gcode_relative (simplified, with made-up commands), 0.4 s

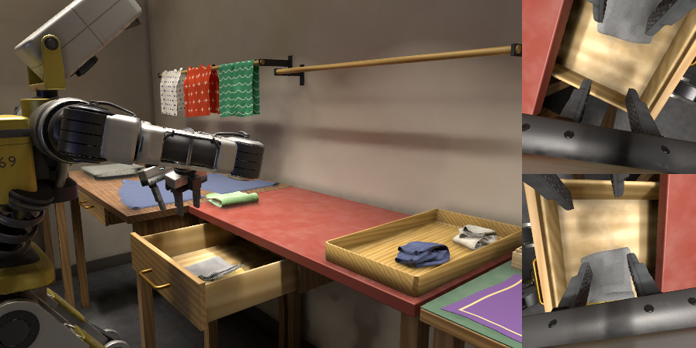R 390 47 821, 17 26 -95, 97 12 20, 48. L 378 137 822, 23 -18 -96, -97 -13 -21, 48. Base. Camera -186 -989 1130, 62 76 -18, 77 -64 -2

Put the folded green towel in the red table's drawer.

T1 G91 G1 X21.7 Y21.8 Z4.9 A1.0 B-1.5 C-2.0 S48.4
T2 G91 G1 X24.8 Y21.0 Z4.9 A1.0 B-1.5 C-2.0 S47.5
